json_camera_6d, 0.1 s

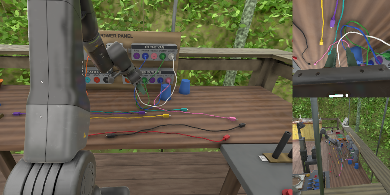R -21 -35 765, 46 65 60, -43 -42 80, 24. Base. Camera 443, 2 -89 -46
{"arm": {"position": [-0.021, -0.035, 0.765], "rotation": [-0.774, 0.627, -0.090, -0.435, -0.422, 0.796], "gripper": 0.024}, "base": [0.000, 0.000, 0.000]}

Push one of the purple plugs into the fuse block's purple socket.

{"arm": {"position": [-0.024, 0.001, 0.767], "rotation": [-0.822, 0.569, 0.019, -0.288, -0.444, 0.848], "gripper": 0.024}, "base": [0.000, 0.000, 0.000]}
